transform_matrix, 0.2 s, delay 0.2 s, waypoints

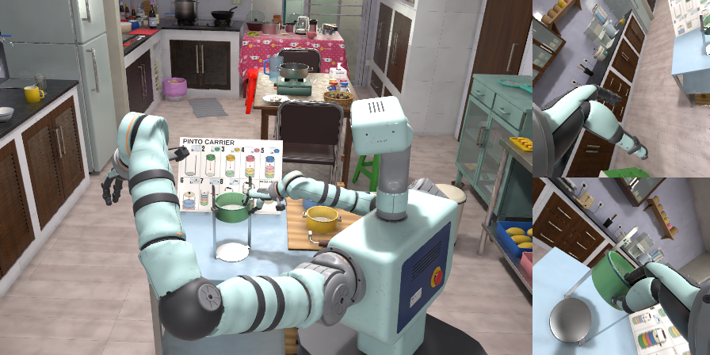R 603 -167 181, 35 14 -93, 88 29 38, 0, tips 12 33 103, 19 44 104, 5 44 104. L 373 420 520, 0 0 -100, -100 0 0, 81, tips 13 10 103, 18 -89 104, 3 -90 105. Base. Camera -370 864 988, 59 -68 -43, -74 -67 3
right matrix: -0.322 0.878 0.353 0.603 0.947 0.293 0.136 -0.167 0.016 0.378 -0.926 0.181; gripper: 0.000; thumb: 0.012 0.033 0.103; index: 0.019 0.044 0.104; middle: 0.005 0.044 0.104
left matrix: -0.003 -1.000 0.004 0.373 -1.000 0.003 -0.003 0.420 0.003 -0.004 -1.000 0.520; gripper: 0.081; thumb: 0.013 0.010 0.103; index: 0.018 -0.089 0.104; middle: 0.003 -0.090 0.105
base: 0.000 0.000 0.000

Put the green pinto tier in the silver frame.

right matrix: -0.321 0.875 0.363 0.603 0.947 0.294 0.130 -0.166 0.007 0.385 -0.923 0.141; thumb: 0.017 0.064 0.085; index: 0.016 0.029 0.098; middle: 0.003 0.026 0.091
left matrix: -0.001 -1.000 0.000 0.373 -1.000 0.001 -0.001 0.420 0.001 0.000 -1.000 0.520
base: 0.001 0.001 0.000
